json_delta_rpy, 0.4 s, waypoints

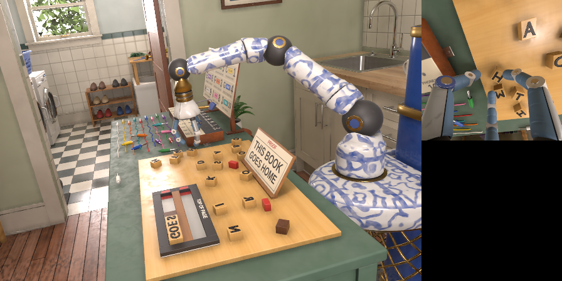R 518 -274 66, -4 -4 -100, 68 73 -6, 46, tips 0 -31 147, 27 16 147, -27 16 147. Base. Camera 645 862 480, -16 -92 -35, -97 21 -11

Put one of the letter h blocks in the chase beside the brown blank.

{"arm": {"position": {"x": -2.7, "y": -1.4, "z": -6.0}, "thumb": {"thumb_x": 0.0, "thumb_y": -0.1, "thumb_z": 0.0}, "index": {"index_x": 0.2, "index_y": 0.0, "index_z": -0.1}, "middle": {"middle_x": -0.1, "middle_y": 0.0, "middle_z": -0.1}}, "base": {"forward": -0.1, "left": -0.2, "turn_left": 0.0}}
